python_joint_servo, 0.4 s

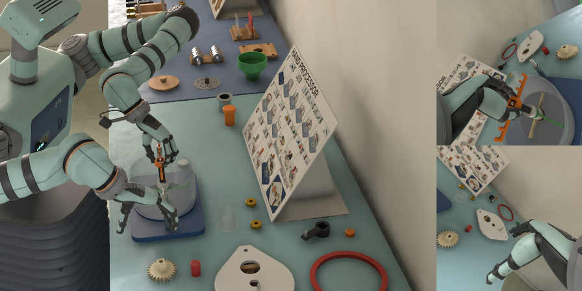R joints 99 99 -67 102 127 -76 26, 541 -348 230, 0 0 -100, 91 42 0, 81, tips 13 -10 103, 18 89 104, 3 89 105. L joints 119 42 -79 125 105 -109 142, 429 -16 143, 1 0 -100, -100 7 -1, 21, tips 13 -21 105, 20 -54 106, 5 -55 105. Torso joints 155. Base. Camera 1019 -1280 1082, -28 79 -55, 95 31 -4
right.servo_j([1.730, 1.728, -1.163, 1.778, 2.225, -1.326, 0.445])
right.gripper.move(0.081)
right.move_thumb(0.013, -0.010, 0.103)
right.move_index(0.018, 0.089, 0.104)
right.move_middle(0.003, 0.089, 0.105)
left.servo_j([2.084, 0.725, -1.387, 2.181, 1.841, -1.900, 2.481])
left.gripper.move(0.021)
left.move_thumb(0.013, -0.021, 0.105)
left.move_index(0.020, -0.054, 0.106)
left.move_middle(0.005, -0.055, 0.105)
torso.move(0.155)
base.move(0.000, 0.000, 0.000)

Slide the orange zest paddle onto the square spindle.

right.servo_j([1.730, 1.727, -1.163, 1.777, 2.225, -1.326, 0.445])
left.servo_j([2.056, 0.711, -1.409, 2.189, 1.795, -1.893, 2.498])
left.gripper.move(0.006)
left.move_thumb(0.015, -0.035, 0.101)
left.move_index(0.019, -0.047, 0.104)
left.move_middle(0.005, -0.049, 0.103)
